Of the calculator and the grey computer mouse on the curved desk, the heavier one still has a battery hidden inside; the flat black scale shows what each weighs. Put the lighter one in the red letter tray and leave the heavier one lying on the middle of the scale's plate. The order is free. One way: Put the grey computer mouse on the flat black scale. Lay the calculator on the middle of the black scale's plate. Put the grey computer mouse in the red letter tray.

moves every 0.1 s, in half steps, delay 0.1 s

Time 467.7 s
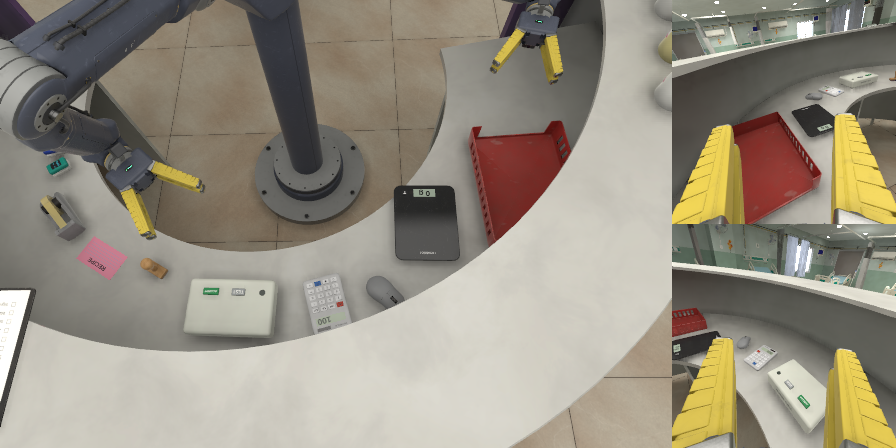C569 R409693333574517435434501425110e389607340 L605707425470516406405503531110e565720540

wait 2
Re512506495
Re519510490
R500500500500500500491e522510490
R503498497502500504500e528502492
R508494494502500510500e543490492
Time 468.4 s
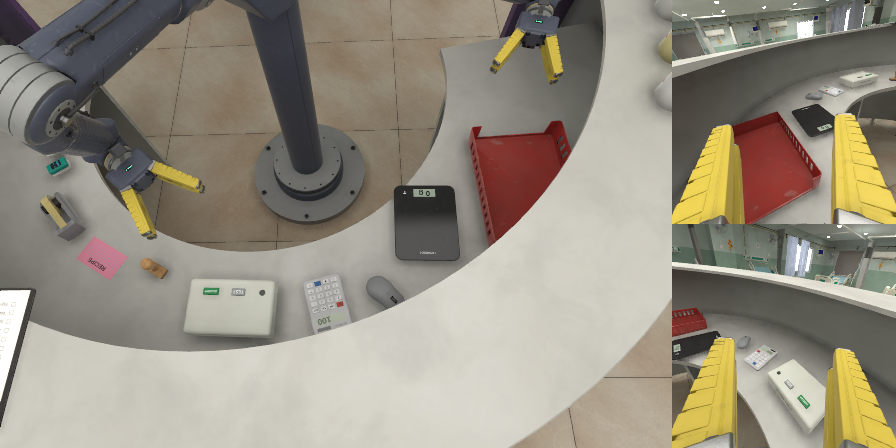C569 R409693333574517435434501425101e394608338 L605707425470516406405503531110e565720540

R516488487503498521500
R522486480506498534500
R533488470504496545500e691486488
R541492464501492555500
R543496461497488563500
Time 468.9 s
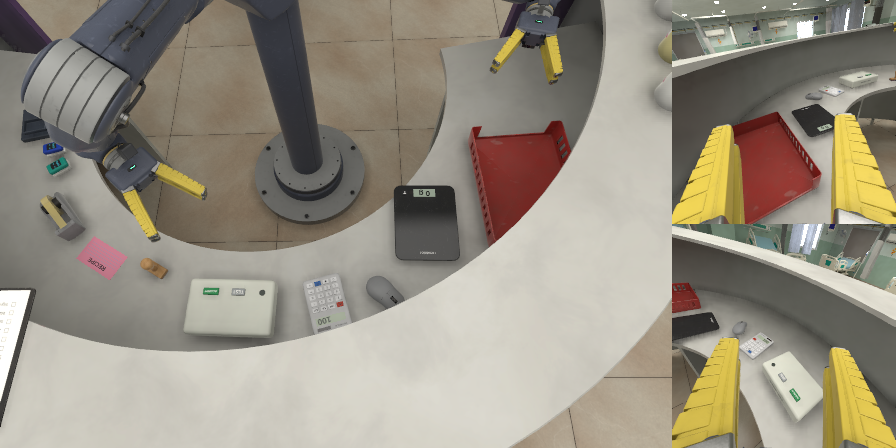C569 R414691329569536437436489424101e420604336 L605707425470516406405503531110e565720540

R548504462492484569500
R549510463489478572500
R552516463484472575500
R551518464481466578500e680674596
R552522466478460579500
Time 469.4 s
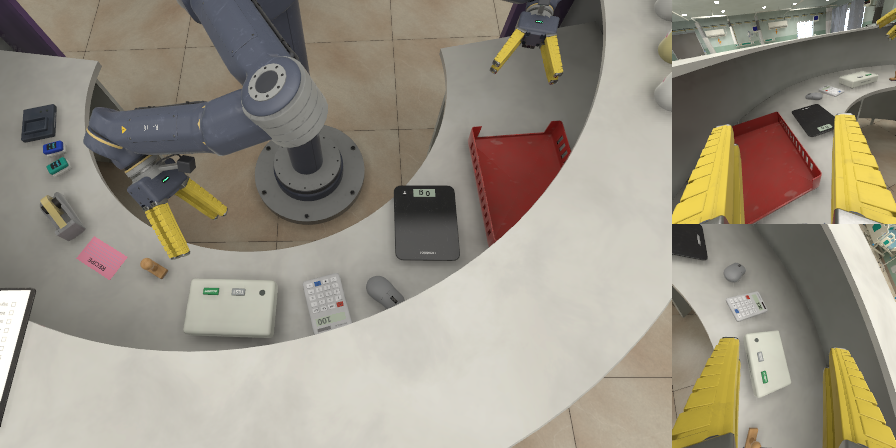C569 R426692319546568443470452418101e482628347 L605707425470516406405503531110e565720540

R554522467478454579500
R554526470477450577500
R553526468474448577500
R550530469474446575500
R550530469474444575500
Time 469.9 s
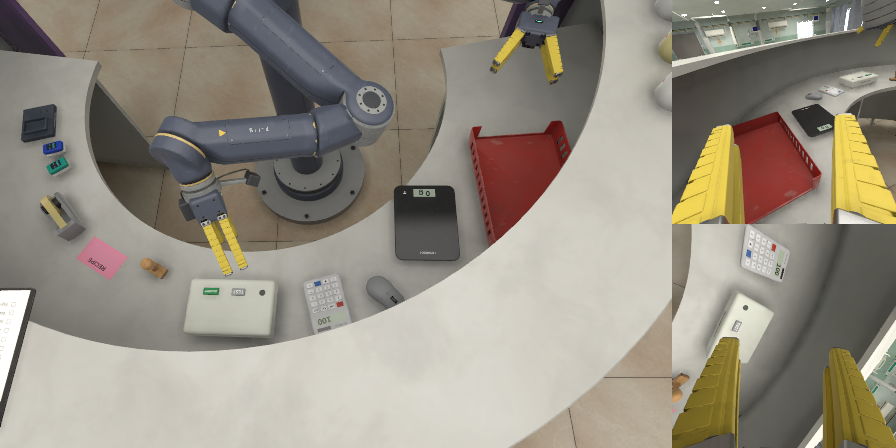C569 R440698311516580442545442432101e507676377 L605707425470516406405503531110e565720540

R547532469472444573500e475640602
R546532470472442573500e462630596
R546532473474442572500e447620588
R546530473474442572500
R549532476474440572500
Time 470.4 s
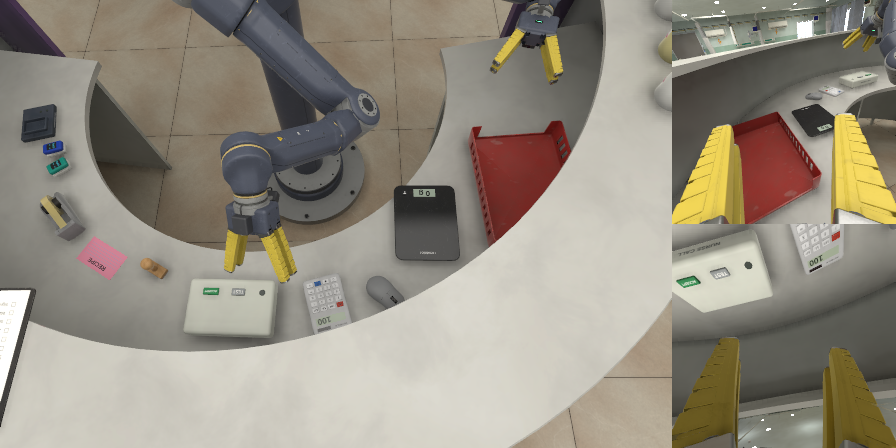C569 R453707304499570429596481480101e500712402 L605707425470516406405503531110e565720540

R552532478474440572500
R554532483474440572500
R557532485474440572500
R557532488475440573500
R557532491475438573500
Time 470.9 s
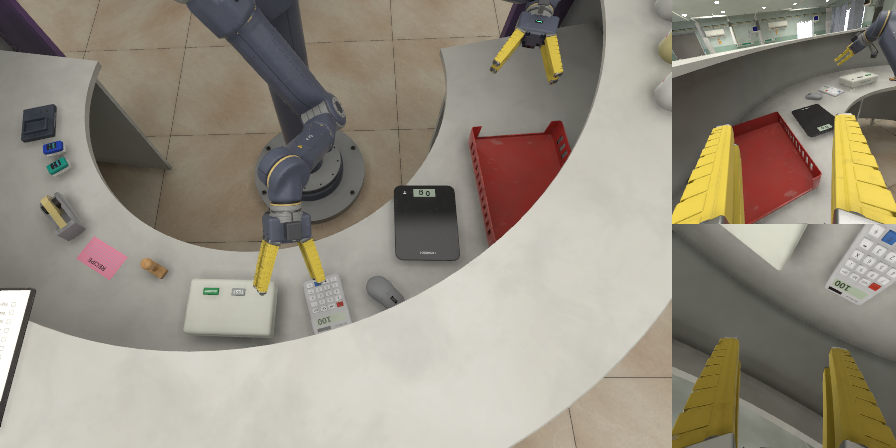C569 R467717299501553415584545529101e478735419 L605707425470516406405503531110e565720540

R556532495475438573500
R554532498474440572500e362546494
R555534499474440572500
R554534501475440573500
R556532505477440574500
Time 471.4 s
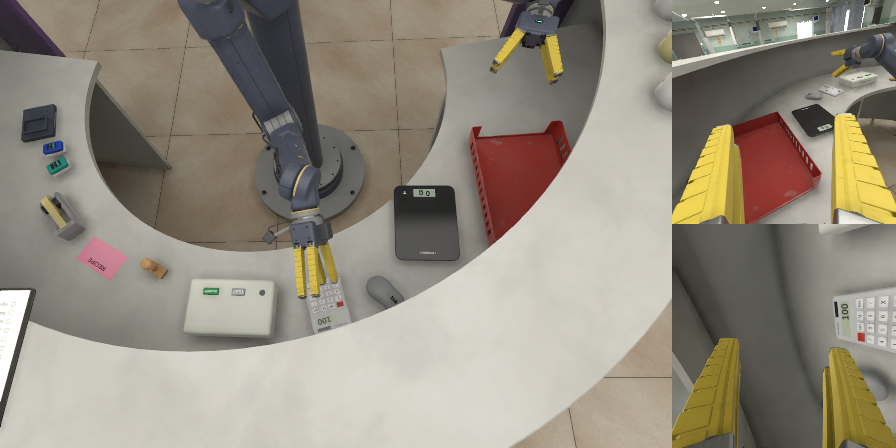C569 R482727299518540410517589543101e447748422 L605707425470516406405503531110e565720540

R557532506478440573500
R559532508478438573500
R559534510478438573500
R559532510478440573500
R559530510480442574500
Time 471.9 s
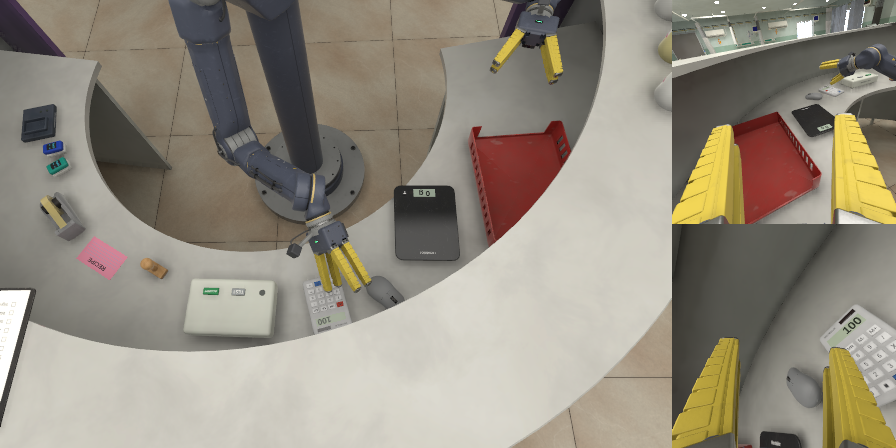C569 R497737302537542417441580514101e418747406 L605707425470516406405503531110e565720540

R553528508481444573500
R548528509482448568500e477444400
R542524506483456561500e496452418
R537518505485462552500
R530516504488470542500
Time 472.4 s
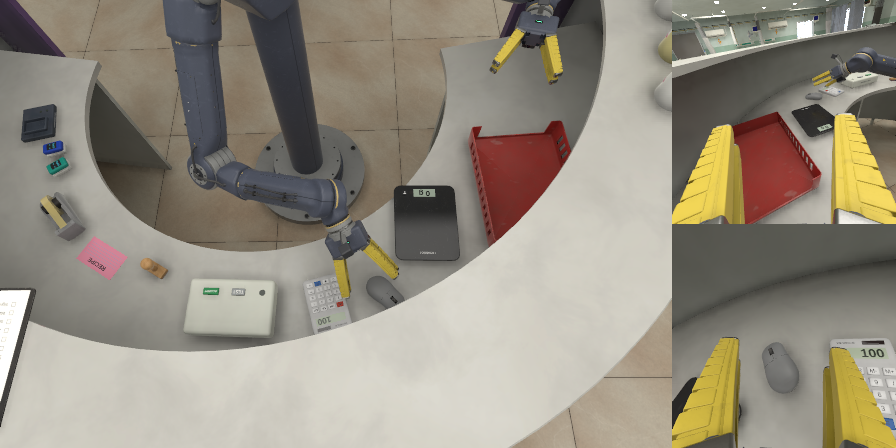C569 R512747306543556429410524464101e409733379 L605707425470516406405503531110e565720540

R523514504493478533500
R517510504495484522500
R510504501497490513500
R504502501499494507500
hold
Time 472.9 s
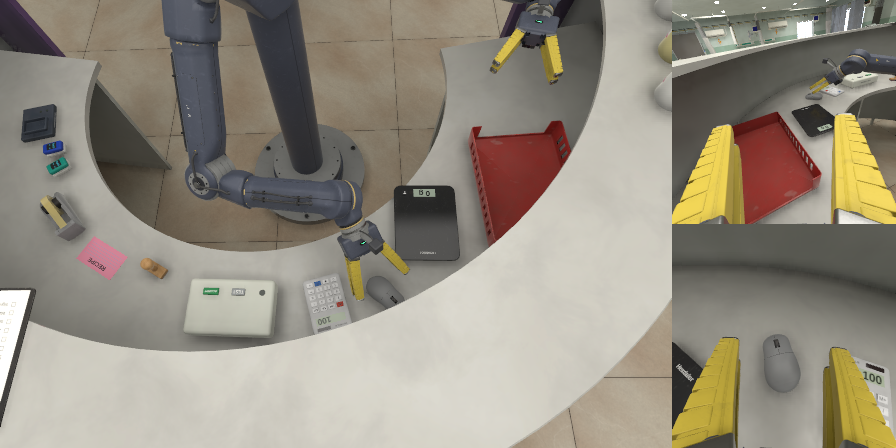C569 R517750307540561432414501450101e412728372 L605707425470516406405503531110e565720540

hold
R503508497
R506516492
R510530488
R511540483
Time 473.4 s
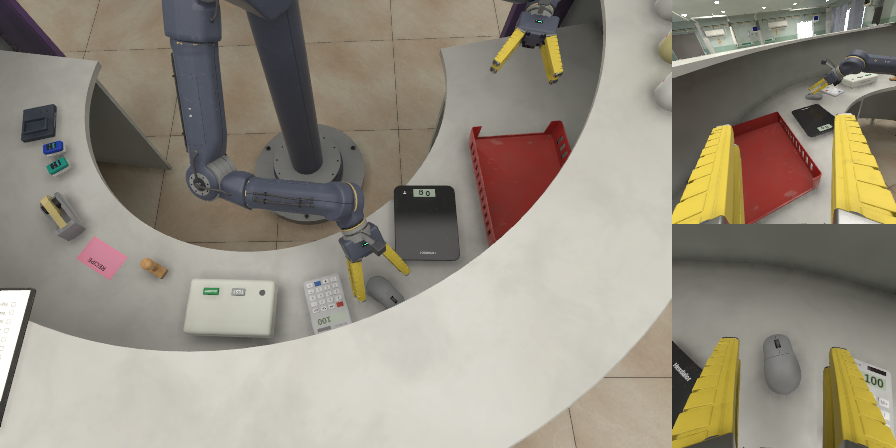C569 R517752307540562432414500449101e412728372 L605707425470516406405503531110e565720540

R511542483
R510536482
R509530486
R506524490
R504516493
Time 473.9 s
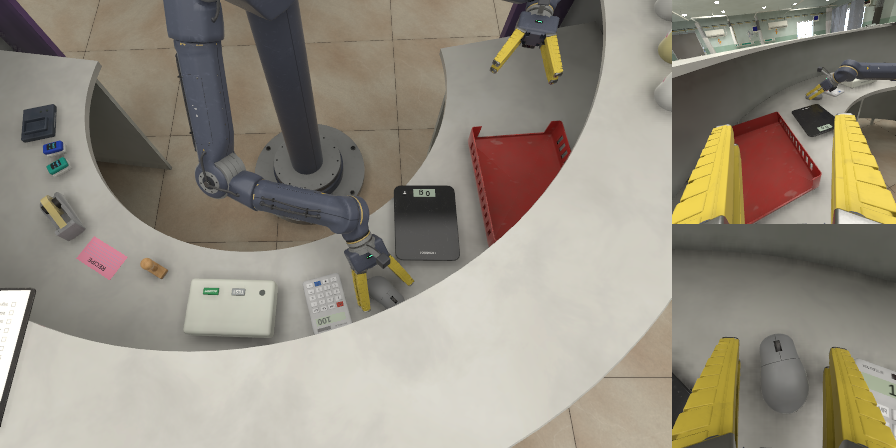C569 R520762302540562432414500449101e417731375 L605707425470516406405503531110e565720540

R502510494
hold
hold
hold
R499500502500502500460
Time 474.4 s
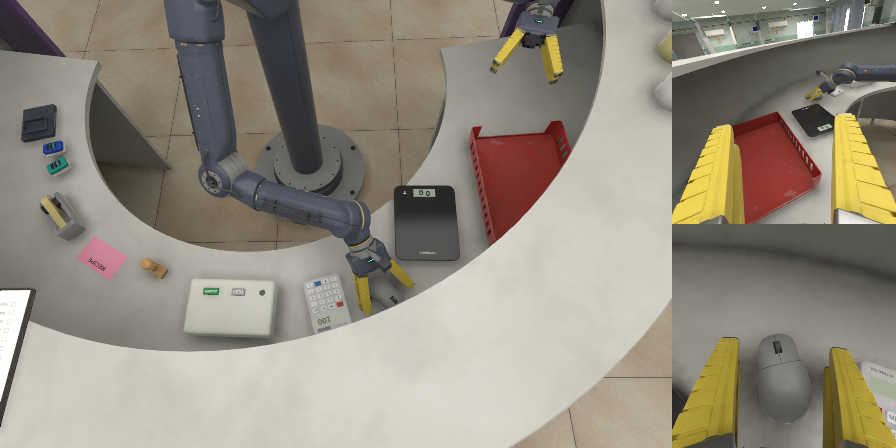C569 R521764301540562432414500449101e418731376 L605707425470516406405503531110e565720540

R500500500500502500460
R500500500500500500460
hold
hold
R500500500500500500460
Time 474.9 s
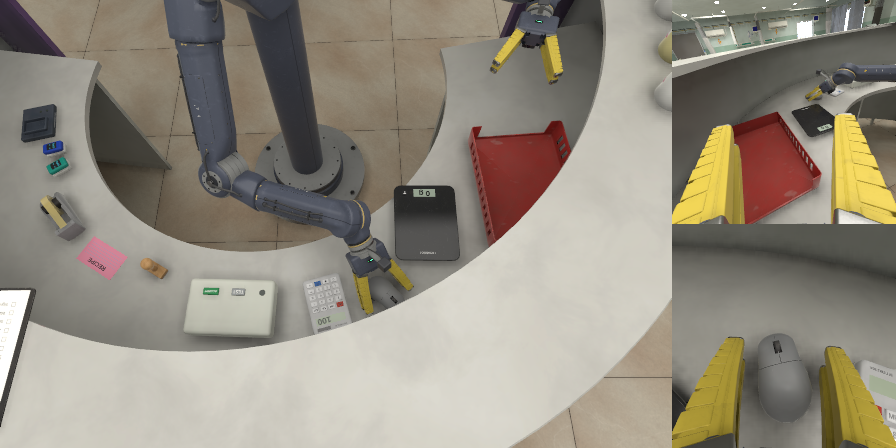C569 R521764301540562432414500449087e418732376 L605707425470516406405503531110e565720540

R500500500500500500465
hold
hold
hold
R502494501
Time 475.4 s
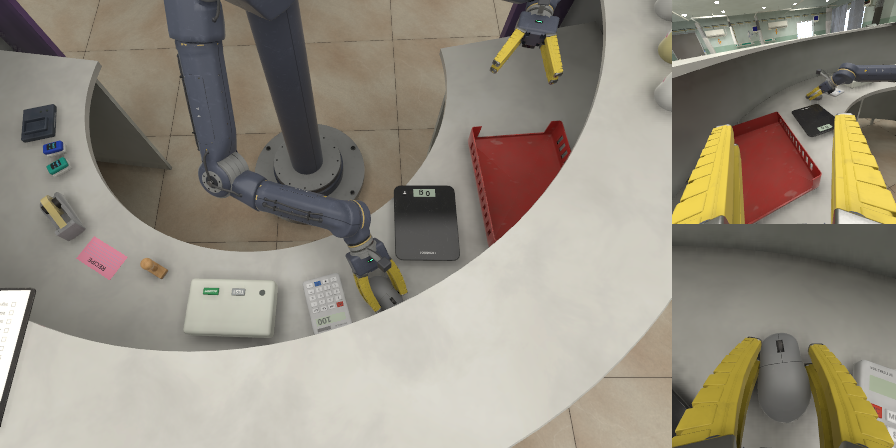C569 R521764301540562432414500449058e418732376 L605707425470516406405503531110e565720540

R502484501
R506468508500502500500
R513454522500506500500e512492489
R522450536500512500500
R528456544500520500500
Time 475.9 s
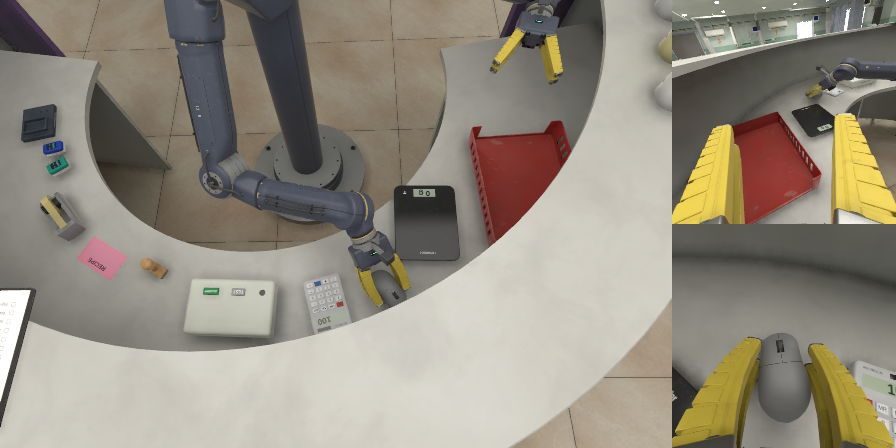C569 R523757304538561431412500452057e419731375 L605707425470516406405503531110e565720540

R528470542500522500500
R521484531499516502500
R511492517500508500500
R505498509500504500500
hold
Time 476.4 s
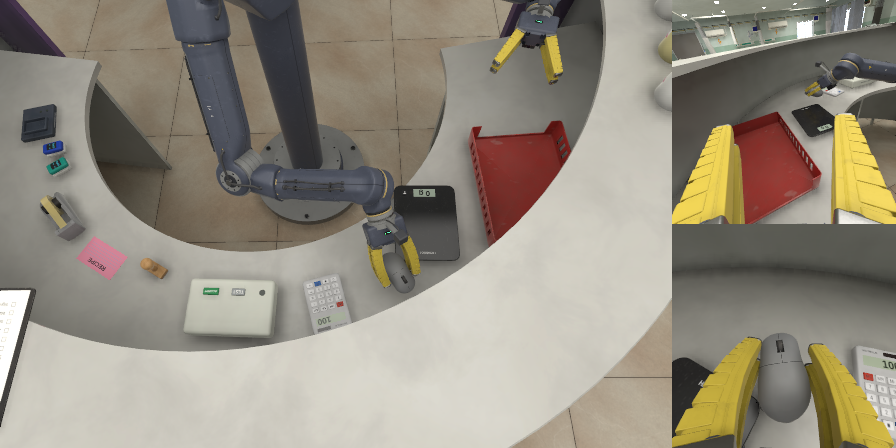C569 R528751313529561426407500464057e429733378 L605707425470516406405503531110e565720540

R500500500
hold
hold
R505498507500502500500
R513496519500508500500
R525492539500518500500
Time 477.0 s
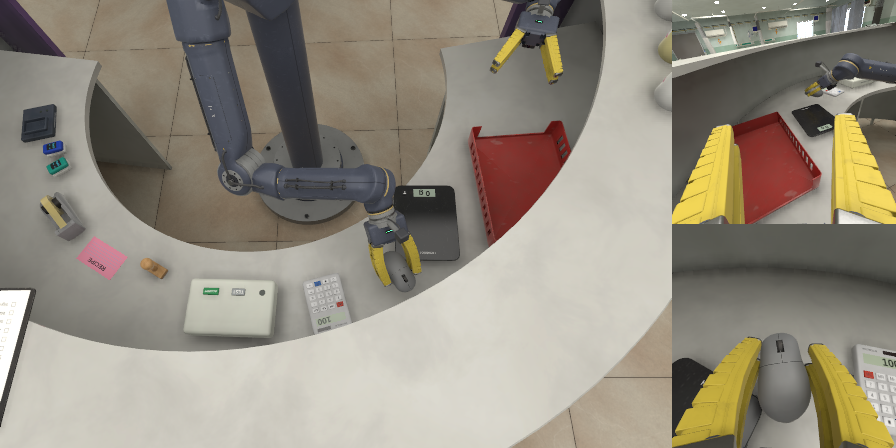C569 R529751314527561426406500466057e431733379 L605707425470516406405503531110e565720540

R535490555500526500500e569508527
R541492569500530500500
R546496575500534500500
R545500577502534501500
R543504573500532503500e593498552
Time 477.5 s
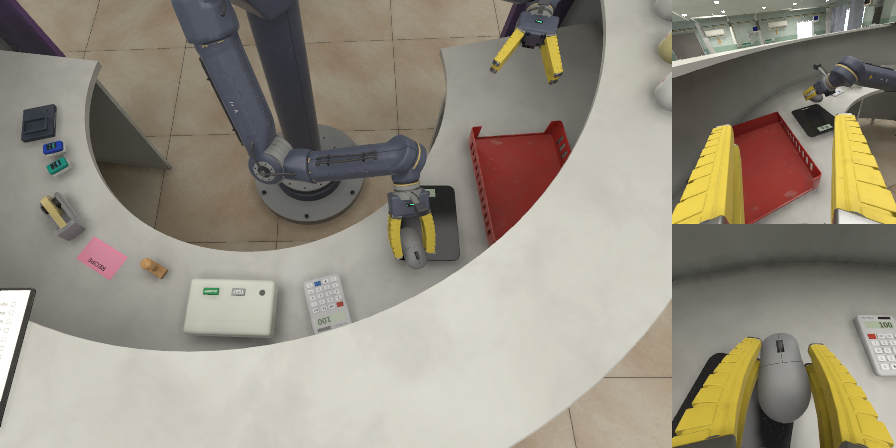C569 R538749329509561422401501489057e448735386 L605707425470516406405503531110e565720540

R538510563499528502500e579494546
R535518555500524500500
R527524546500520500500
R520528535500516500500
R512530523500510500500
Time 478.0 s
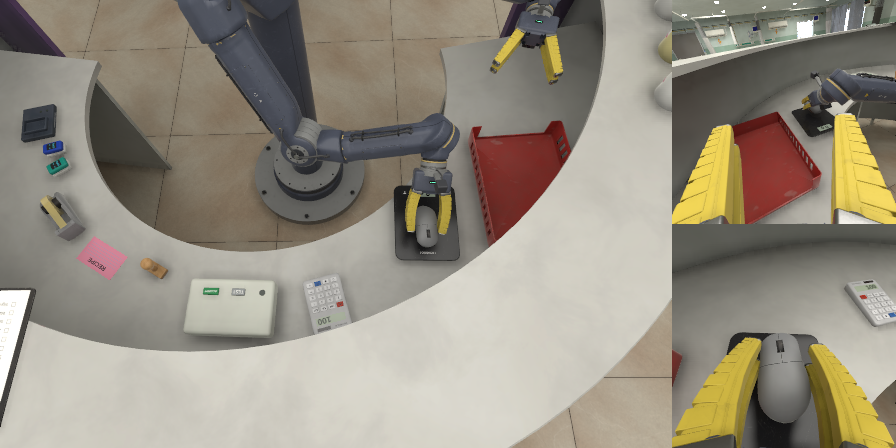C569 R547754345489561422401500513057e469734401 L605707425470516406405503531110e565720540

R507530514
R503522505
R502514501501500498527
R500506500
hold
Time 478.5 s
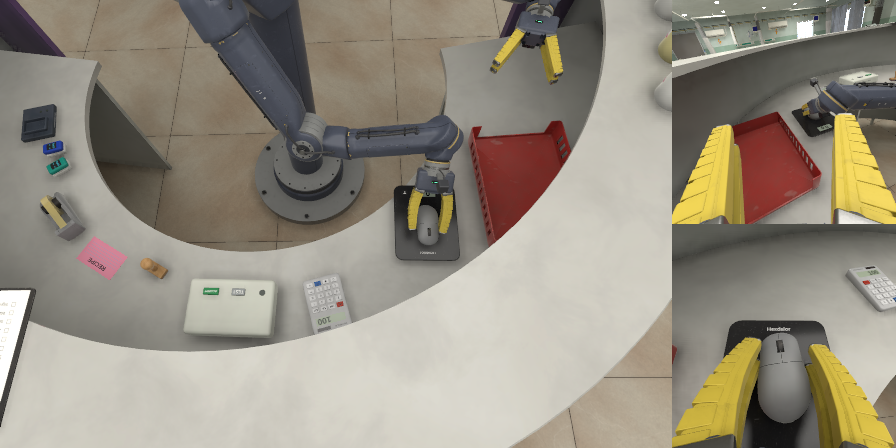C569 R548759346488561422401500515057e470734403 L605707425470516406405503531110e565720540

hold
hold
hold
hold
hold
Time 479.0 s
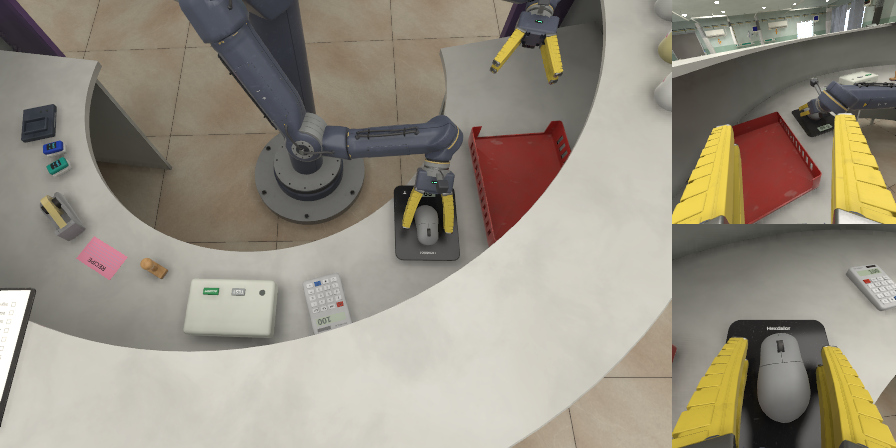C569 R548759347488562422401500515086e470734403 L605707425470516406405503531110e565720540

Le508492509
Le522476529
Le533462541
Le535456542
Le534456537
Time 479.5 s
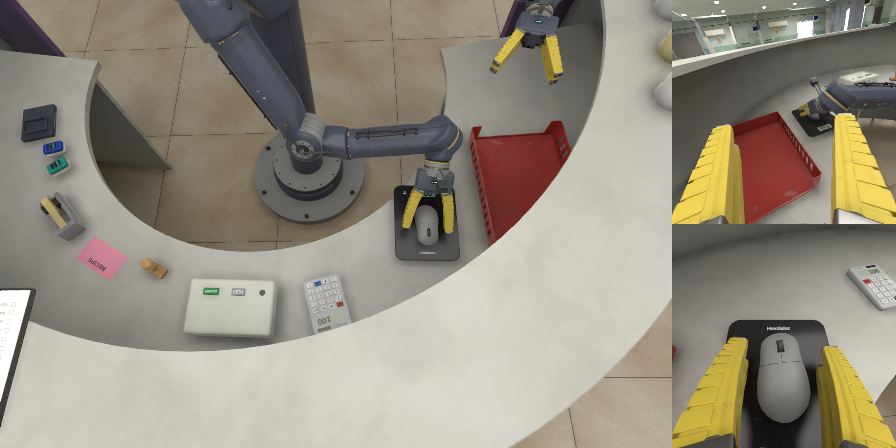C569 R548759347488562422401500515086e470734403 L605707425470516406405503531110e569716545

Le534454534
Le532452530
Le531452526
Le529452522
Le527452518
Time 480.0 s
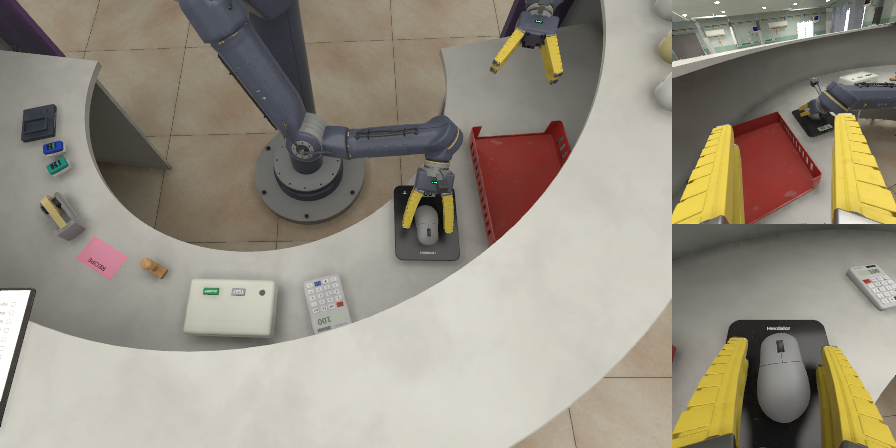C569 R548759347488562422401500515086e470734403 L605707425470516406405503531110e578704554

Le527452515
Le524454512
R500498500500500500524 L498500499500500500481e520462507
R500490503 L492504491
R496478505 L484508482
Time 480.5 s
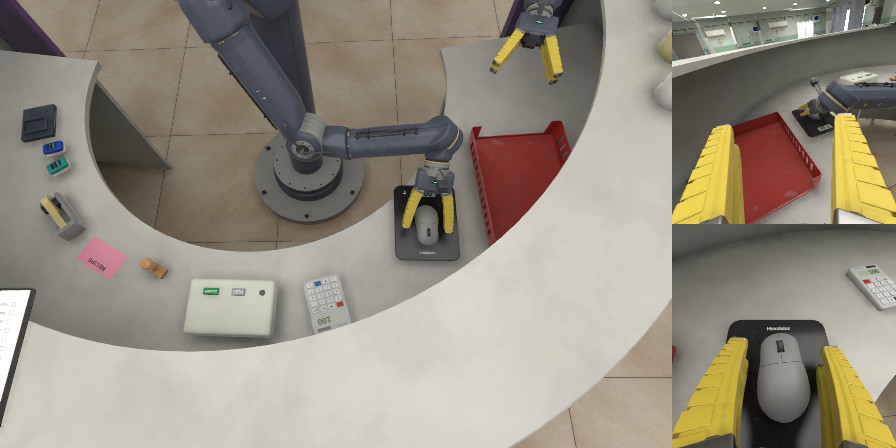C569 R548759347488562422401500515086e470734403 L605707424470516406405503531110e584692557

R486460501e492500491 L470516464503498500500
R470450493500496500500e477504484 L457524448507496498500
R448448475502492501500e451512472 L444532432513494497500
R428458458502488501500e427514462 L440538426517492496500
R417468446502486501500e409512453 L433542421518490497500
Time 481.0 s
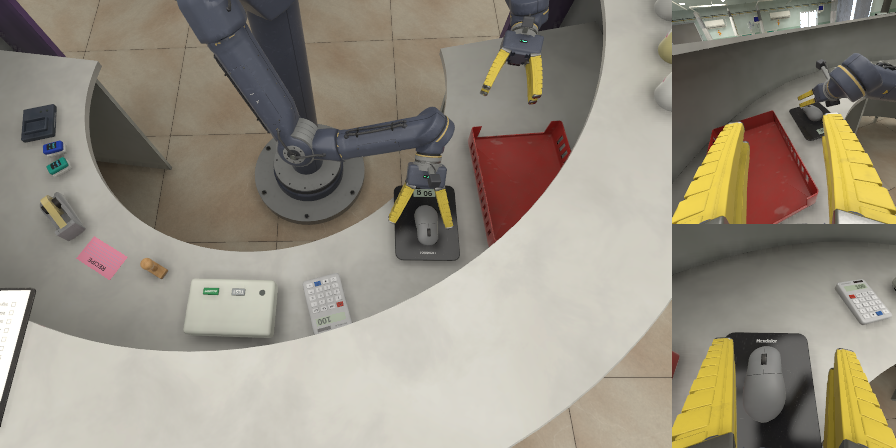C569 R538747343493562422400500509110e461736397 L593715410474524406404502527091e586690548

R414480444502486501500e403508450 L433542421518490497500
R420488446502486501500e406502453 L440538429517492496500
R426492448503488500500e410498458 L443532434515492497500
R429494454501488498500e412496462 L445530438515492497500
R431496455500488500500 L446528439515492497500
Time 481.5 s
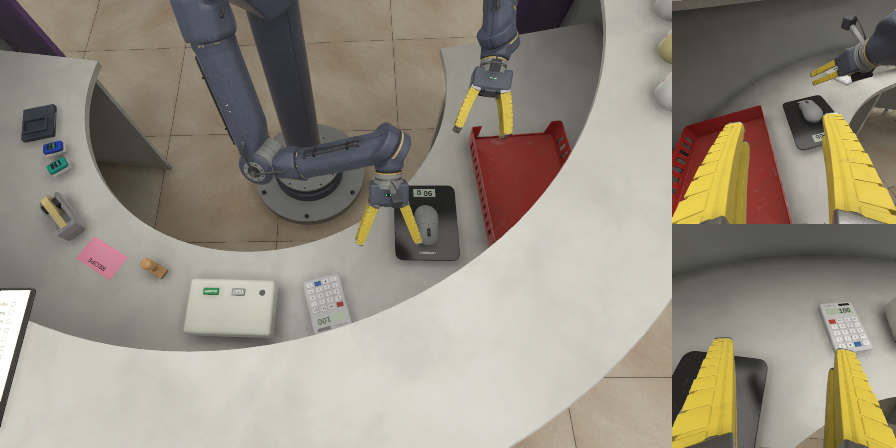C569 R519743330502564423400500498110e441737388 L578723393481536409402501521091e592677531

R429500454502488501500 L449528439515492497500e494382361
R422500450503486500500 L444534432517490499500e470400349
R414502446503486500500 L438540425520490498500
R410506443503484500500 L436540418521490497500
R414510444503484500500 L439540420521490497500
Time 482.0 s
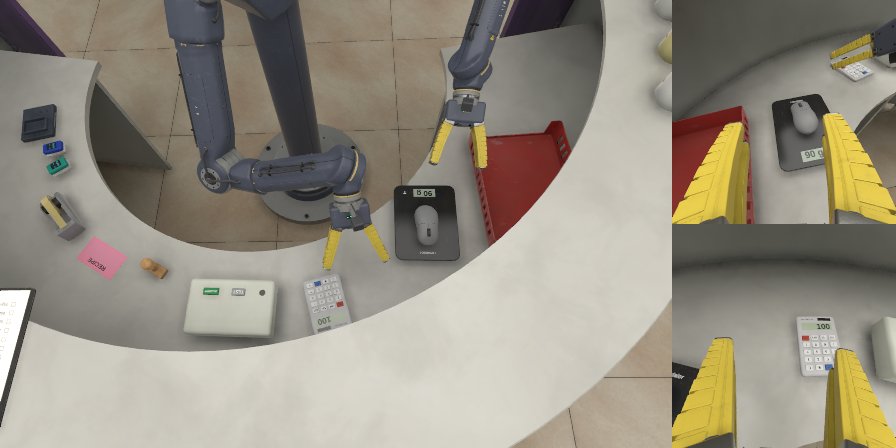C569 R497744316512565425401500484110e410733380 L561733372489550414401500513091e584647487

R421514444502486501500e403476494 L442542426518490497500
R433520449502488501500e423478498 L447542432516492500500
R452526457e448488506 L461540444510494501500
R467528467e471498510 L472536458506496500500
R484524479 L483528473
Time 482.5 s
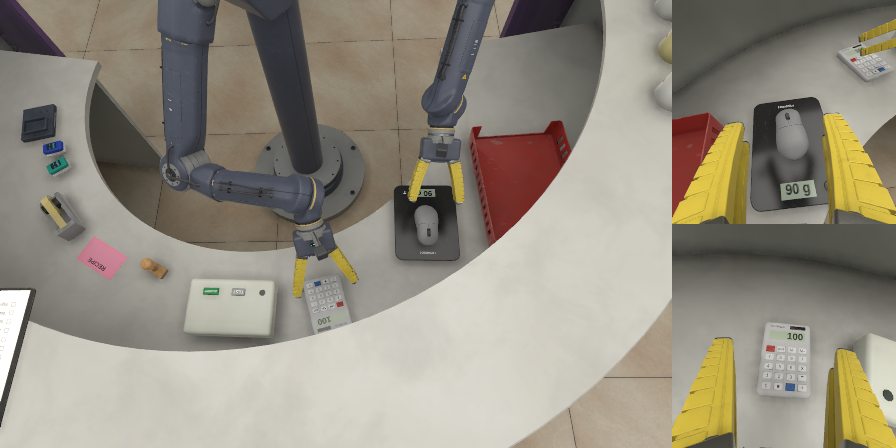C569 R482749304518566427403500476110e394729379 L551742357494559419400500507091e568645465

R495516488 L492518485
R501508496 L498510496
hold
hold
hold
R501508496500498500500 L501508496
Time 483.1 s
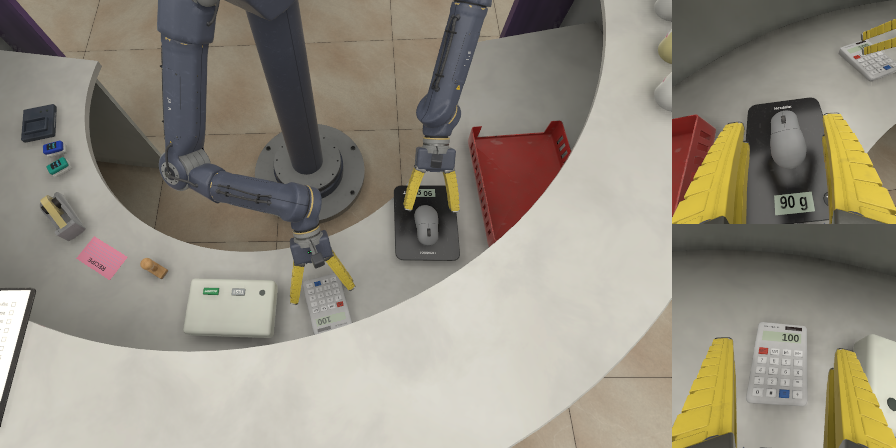C569 R481752302518566427403500476110e393730380 L549746354495560420400500506091e564649461

R503516490 L501518490
R507530482 L497532482500502500500
R508540478 L495540478
R508544478 L498542477
R505540478 L498538480500500500500
